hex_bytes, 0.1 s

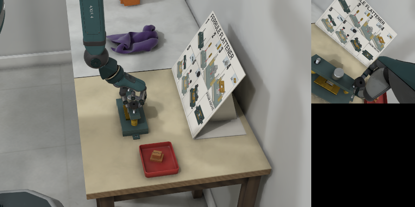R -54 1012 1220, 0 100 0, 100 0 5, 14, tips 16 26 124, 15 66 125, 7 45 63. Base. Camera 1129, 1 64 77, 100 -2 0

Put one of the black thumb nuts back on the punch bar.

80280180F800800800FFF800800800800800800800800800800800800
